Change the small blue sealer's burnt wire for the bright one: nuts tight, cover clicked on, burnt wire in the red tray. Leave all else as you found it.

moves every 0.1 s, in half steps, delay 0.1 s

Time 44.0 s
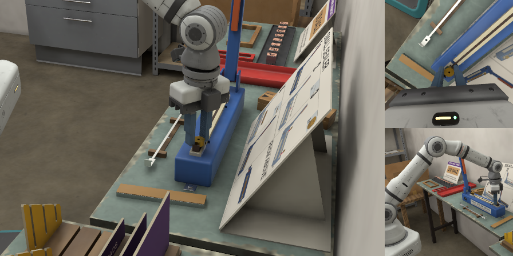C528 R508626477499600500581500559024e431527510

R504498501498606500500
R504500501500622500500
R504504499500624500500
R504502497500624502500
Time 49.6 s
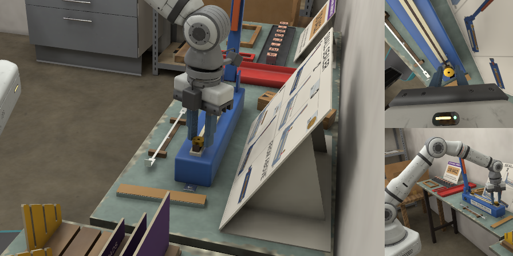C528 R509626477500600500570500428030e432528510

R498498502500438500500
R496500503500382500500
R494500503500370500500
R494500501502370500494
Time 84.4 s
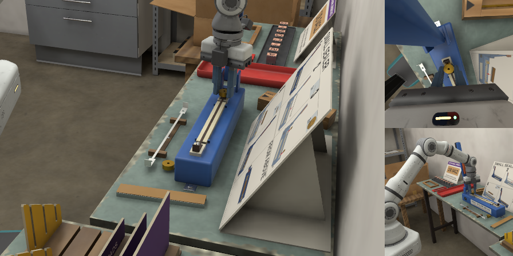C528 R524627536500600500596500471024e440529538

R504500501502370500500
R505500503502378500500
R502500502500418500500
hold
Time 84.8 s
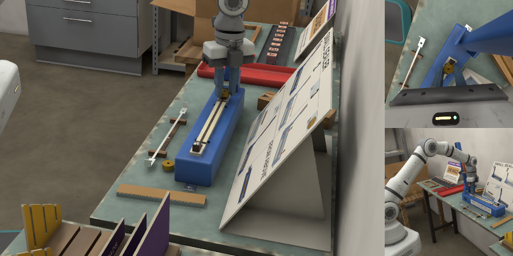C528 R525627536500600500585500553024e441530538

R500500500500494500500
hold
hold
R498500500500550500510
R496500499500600500506
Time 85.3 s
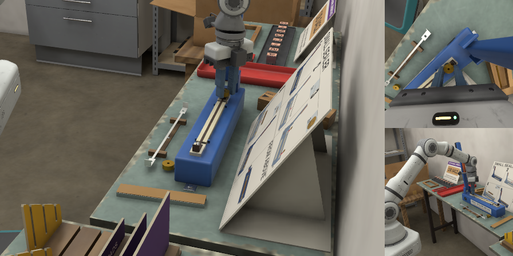C528 R525627536500600500581500559024e441530538

R494500499500628500500
R494498499500630500500
R494498501500630500500
R494500503498630500500
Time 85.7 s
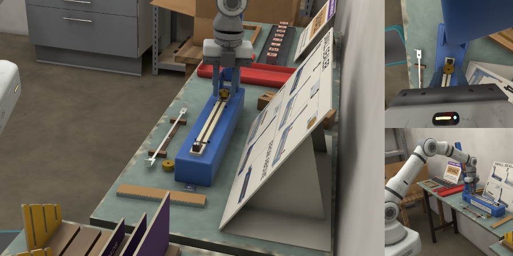C528 R524627536500600500597500476030e440529538

R497500505498630502500
R497498505500614502490
R500498500500532500500
R500500498500438500500
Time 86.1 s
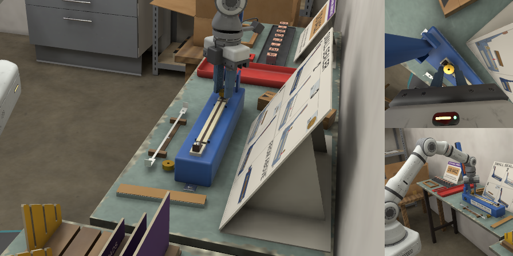C528 R524627536500600500550500413025e440529538

R501500496500382500500
R501500496502370500495
R504500497502370500500
R504500497500370500500
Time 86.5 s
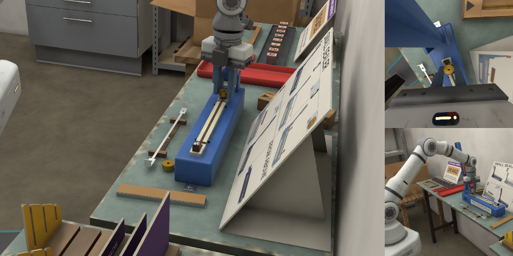C528 R524627536500600500592500461025e440529538

R504500499500370500500
R504500499500386498510
R502500498500468500505
R498500498500560500500
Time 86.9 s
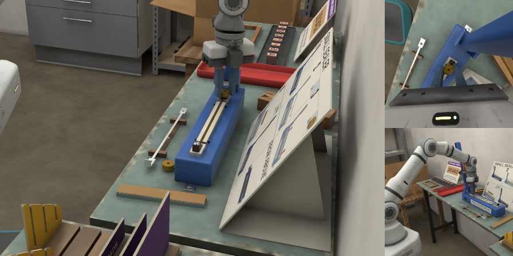C528 R525627536500600500590500544025e441530538

R496500499500618500500
R494498501498630500500
R496498501498630500500
R496500501498630500500
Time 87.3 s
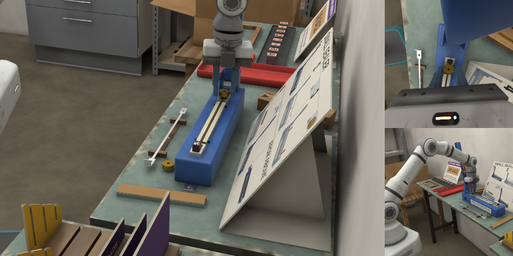C528 R524627536500600500599500487030e440529538

R494500503500630500500
R495498505500614500490
R498498502500532500500
R502498498500438500500
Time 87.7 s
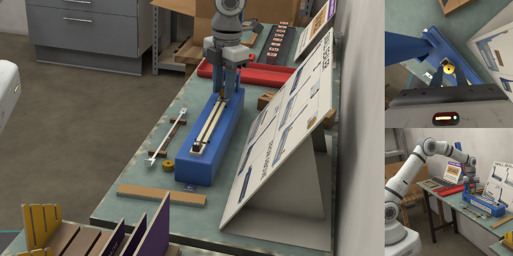C528 R524627536500600500550500413029e439528538

R504500497502382500500
R504500497502370500500
R506500499500370500500
R506500499500370500500
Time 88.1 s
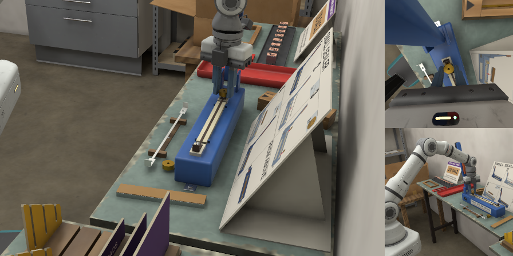C528 R524627536500600500592500461025e440529538

R504500501500370500500
R504500501502386500510
R500500502500468500505
R498500500500560500500
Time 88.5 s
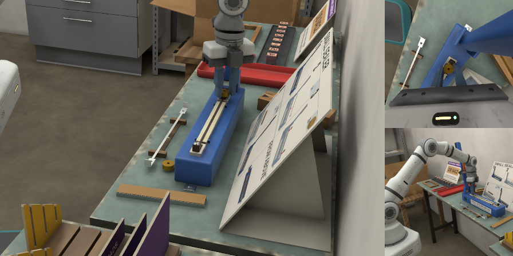C528 R525627536500600500590500544025e441530538

R494500499500616500500
R494498499500630500500
R494498501498632500500
R494498503498630500500
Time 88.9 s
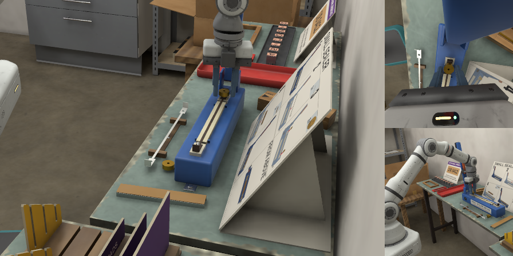C528 R524627536500600500599500488030e440529538

R496500503500630500500
R496500503500614500490
R498500500500532502500
R502498498500438500500
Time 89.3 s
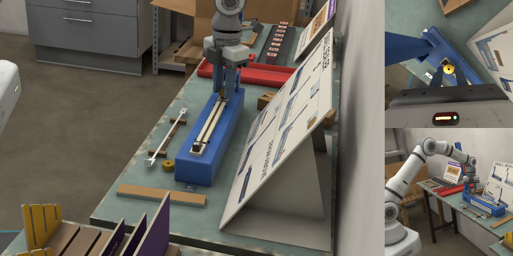C528 R524627536500600500550500413030e440529538

R503498495502382500500
R504498497502370500500
R504498499500370500500
R506498501500370498500
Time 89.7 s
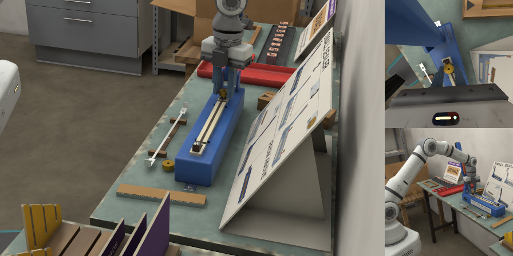C528 R524627536500600500596500472025e440529538

R504500501502370498500
R504500501502378500500
R502500502500420500500
R502500502500464500500
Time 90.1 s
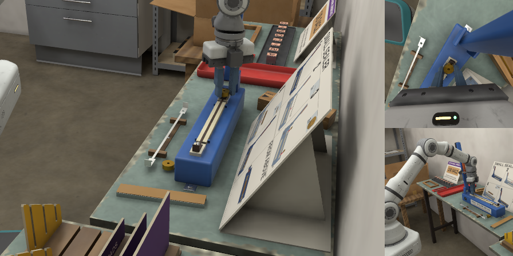C528 R525627536500600500589500546024e441530538

R500500500
hold
hold
hold
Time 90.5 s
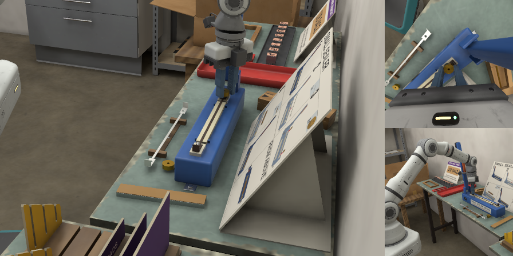C528 R525627536500600500580500559024e441530538

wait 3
R498502500500550500510
R496502499500600500505
R496500499498628500500
R494498499498630500500
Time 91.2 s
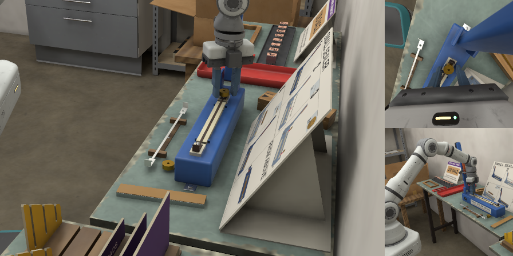C528 R525627536500600500598500521034e441530538

R494498501498630500500
R494500503500632500500
R496500503500632500500
R496500503500614502490
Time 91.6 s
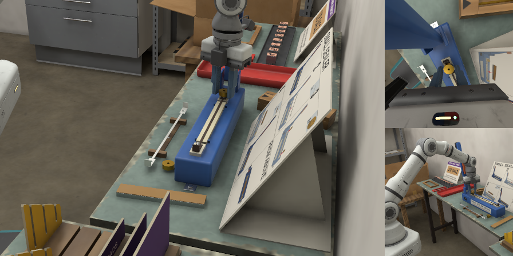C528 R524627536500600500577500436029e440529538

R498498500500530500500
R500498498500438500500
R502498498500382500500
R504498497500370500500
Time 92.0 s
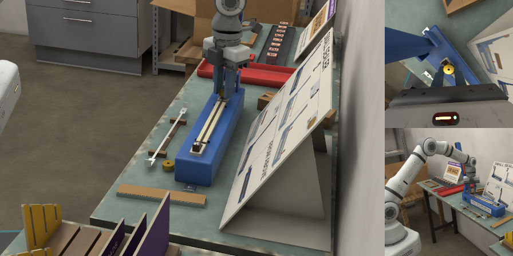C528 R524627536500600500574500433024e440529538

R504498499502370500500
R504498499502370500500
R504498501502368500500
R504498501500386500510
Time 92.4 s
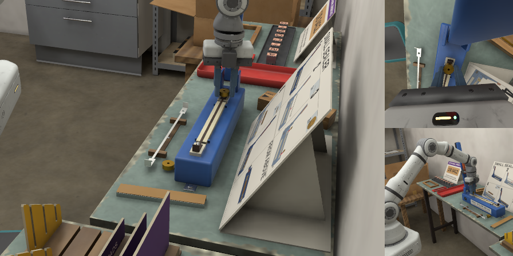C528 R525627536500600500599500516024e440530538

R502498500500468500506
R498498498500562500500
R496498499500618500500
R494500501500630500500
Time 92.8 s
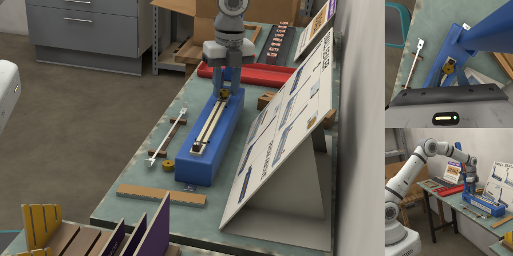C528 R525627536500600500598500521030e441530538

R494500501498630500500
R494500501498630500500
R494500503500630500500
R495498505500614500490
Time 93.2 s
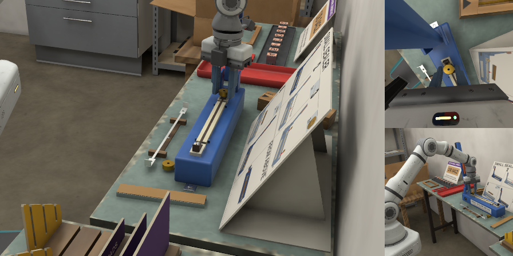C528 R524627536500600500577500437030e440529538

R498498502500532502500
R502498498500440500500
R504500497502382500500
R504500497502368500500
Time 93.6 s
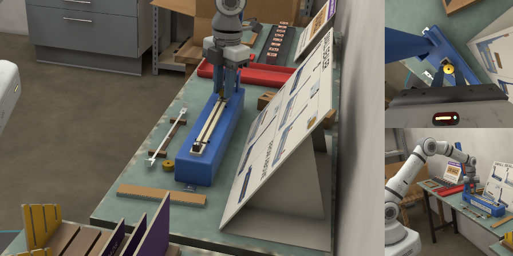C528 R524627536500600500581500441024e440529538

R506500499500368500495
R504500501500370500500
R504500501502370500500
R505500503502386500510
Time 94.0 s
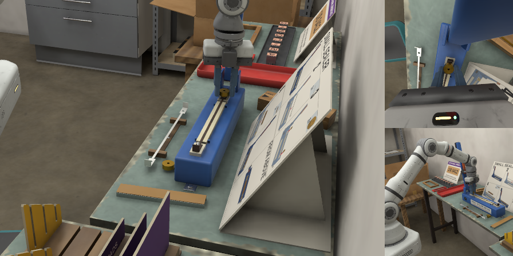C528 R525627536500600500599500516024e440530538

R500500502500468500506
R498500500500560500500
R496500499500618500500
R494498499500630500500
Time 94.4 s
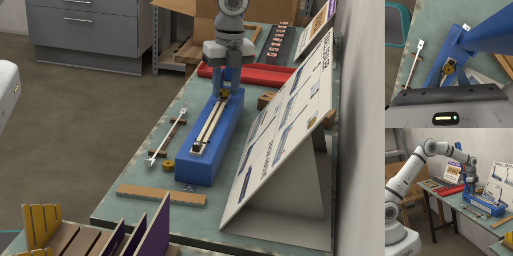C528 R525627536500600500598500521034e441530538

R494498501498630500500
R494498501498630500500
R494500503500630500500
R496500503500614500489
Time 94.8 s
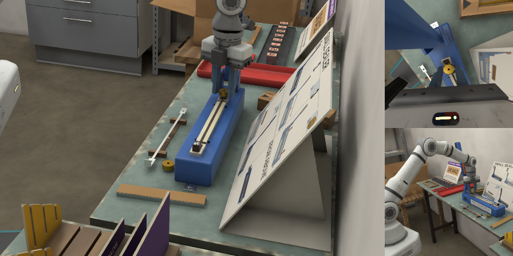C528 R524627536500600500577500437030e440529538

R498500500500532500500
R500500498500440500500
R504500497500382500500
R504498497500370500500
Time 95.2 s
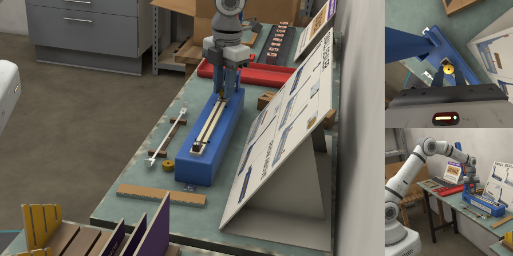C528 R524627536500600500574500432025e440529538

R504500499500368500500
R504500499502370500500
R504500501502370500500
R504500501500378500500
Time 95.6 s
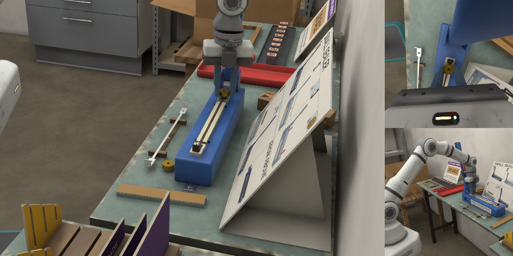C528 R525627536500600500596500527025e440530538

R504498501500418500500
hold
R500500500
R500500500500500498500
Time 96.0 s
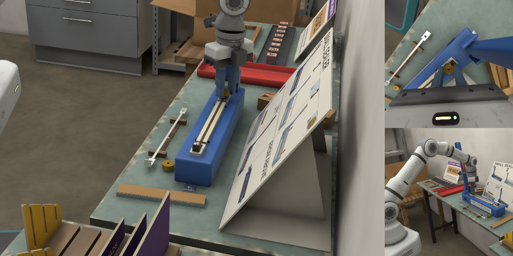C528 R525627536499600500581500559025e441530538

hold
hold
hold
R498500498500550500510
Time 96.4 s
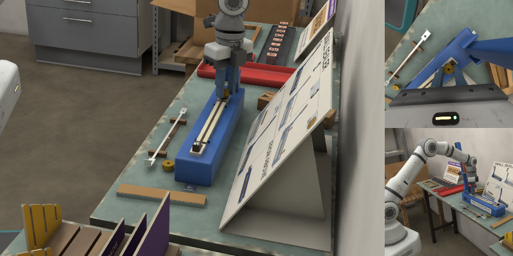C528 R525627536500600500581500559025e441530538

R496500499500600500505
R494500499500628500500
R494498499500630502500
R494498501500630502500
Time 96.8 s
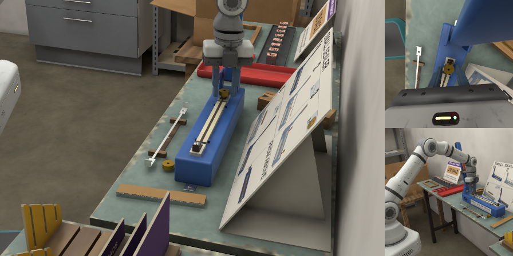C528 R525627536500600500600500499030e440529538

R494498503498630500500
R495500505498630500500
R496500503500614500490
R500500500500532500500
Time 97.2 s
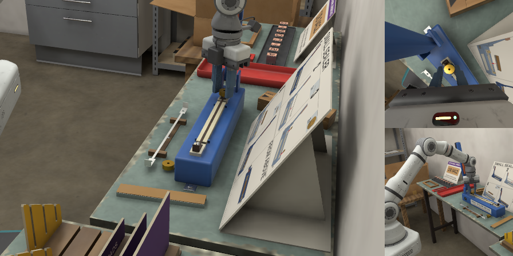C528 R524627536500600500562500421026e440529538

R502500498500438500500
R504500497500382500500
R504500497502370500500
R504498497502370500500
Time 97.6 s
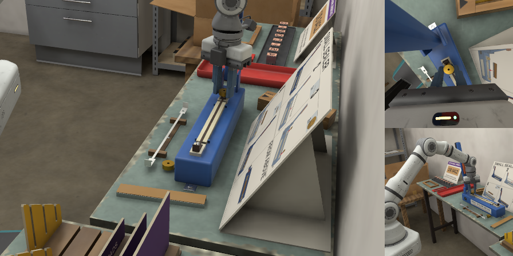C528 R524627536500600500587500451026e440529538

R504498499500368500500
R504498501500368500500
R505500503500384500510
R502500500500468500505
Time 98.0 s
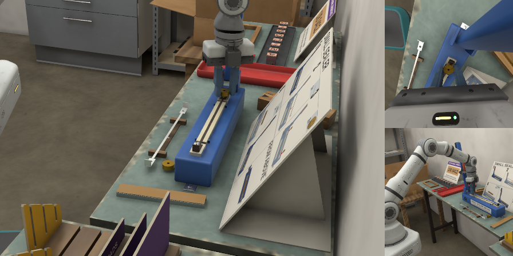C528 R525627536500600500590500544026e441530538

R498500498500560500500
R496500499500618500500
R494500499500630500500
R494498501498630500500
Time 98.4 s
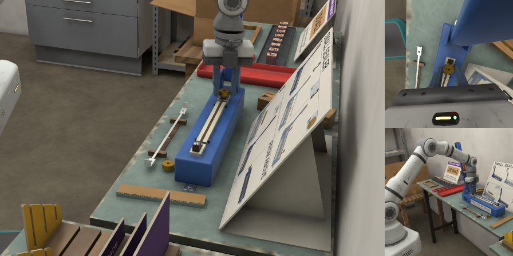C528 R525627536500600500600500498030e440530538

R494498503498630500500
R494498503500630500500
R496500503500614500490
R500500500500532500500
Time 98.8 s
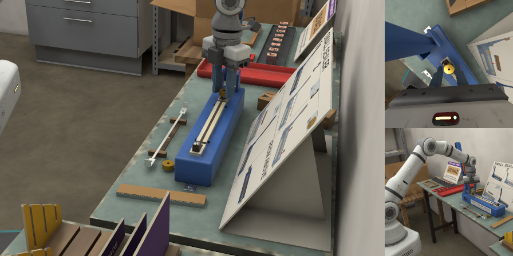C528 R524627536500600500562500421030e440529538

R502500498500438500500
R504500497500382500500
R504500497500370500500
R506500499500370500494
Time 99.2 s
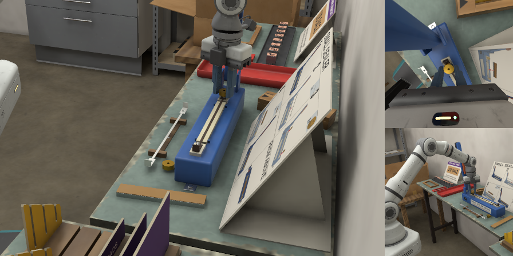C528 R524627536500600500587500451026e440529538

R504500499502368500500
R504500499502368500500
R504500501500384500510
R502498500500468500505
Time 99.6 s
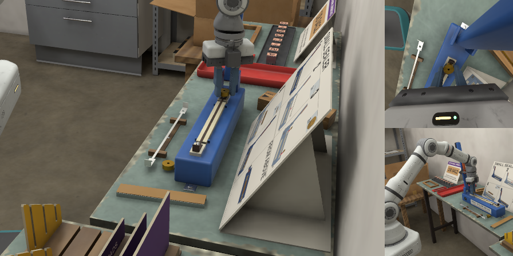C528 R525627536500600500593500536026e440530538

R498498500500560500500
R496500499500618500500
R494500499498630500500
R494500501498630502500
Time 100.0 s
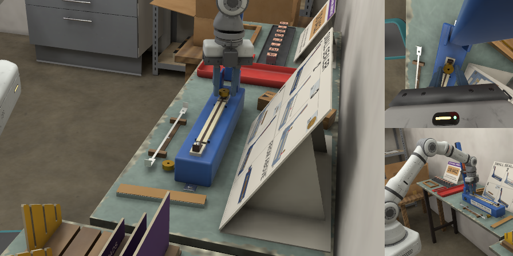C528 R525627536500600500600500498030e440530538

R494498503500630500500
R495500505500630500500
R496498503500614500490
R498500500500532500500
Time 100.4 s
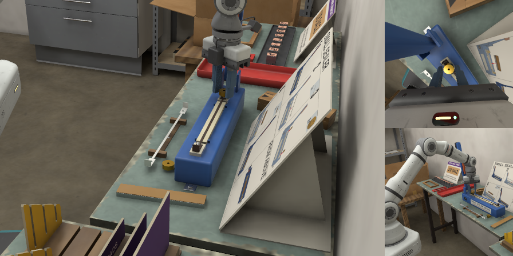C528 R524627536500600500562500421030e440529538

R502500498500438500500
R504500497500382500500
R504498497500370500500
R504498497502370500500
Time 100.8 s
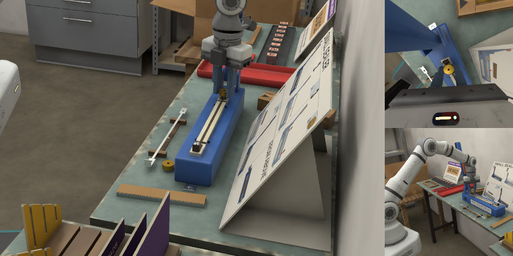C528 R524627536500600500587500451026e440529538

R504498499502368500495
R504500501500368500500
R504500501500376500500
R504500501500420500500
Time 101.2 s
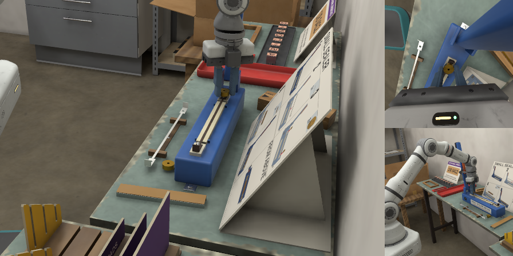C528 R525627536500600500593500537026e440530538

R502500500500464500500
hold
hold
R498500500500550500510
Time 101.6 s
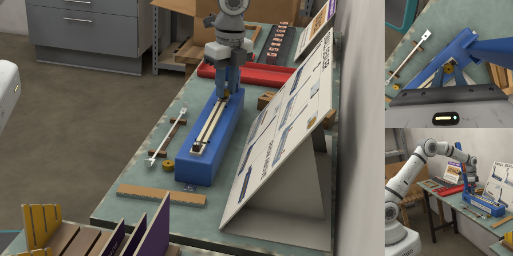C528 R525627536500600500580500560024e441530538

R496500499500600500505
R494500499500630500500
R494498499500630500500
R494498501500630500500
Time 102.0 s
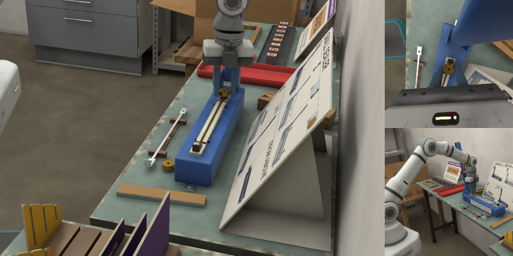C528 R525627536500600500600500498029e440530538

R494498503498630500500
R495500505498630502500
R497500505500614502490
R500500500500532500500
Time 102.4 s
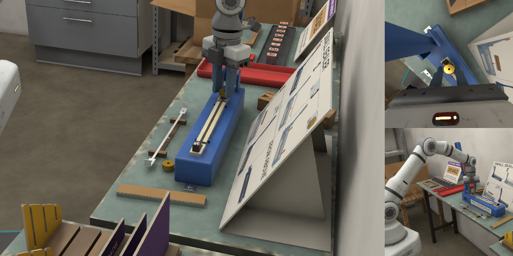C528 R524626536500600500562500422026e440529538

R500500498500440500500
R501500496500382500500
R504500497502370500500
R504500497502370500500
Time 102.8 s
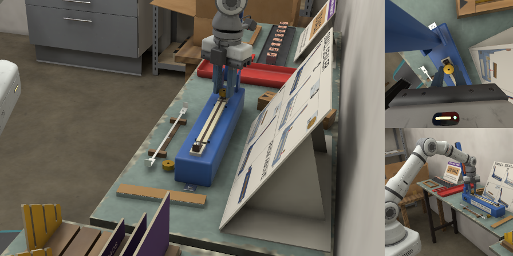C528 R524626536500600500587500451025e440529538

R506500499500370500500
R506500499500368498500
R504500501500386498510
R500500500500470500505
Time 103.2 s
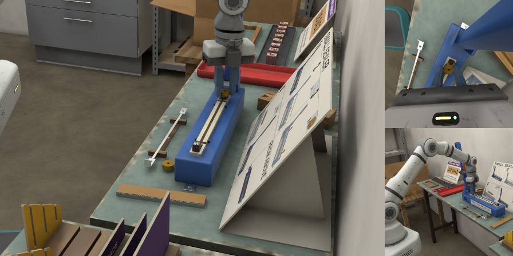C528 R525626536500600500589500545025e440530538

R498500498500562500500
R496500499500616500500
R494498499500630500500
R494498501500630500500
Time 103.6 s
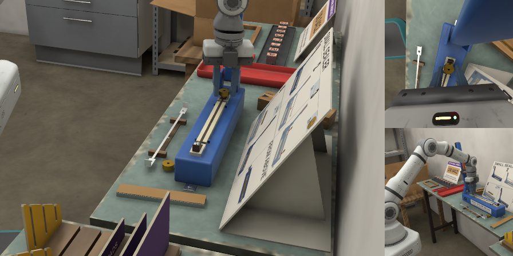C528 R525627536500600500600500499030e440529538

R494498503498630500500
R495500505498630502500
R497500505500614502490
R500500500500532500500
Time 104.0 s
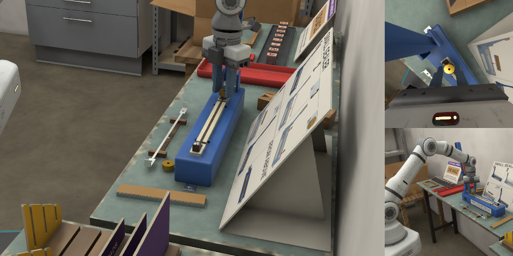C528 R524627536500600500555500416030e440529538

R501498496500440500500
R504498497500382500500
R504500497502370500500
R504500497502370500500
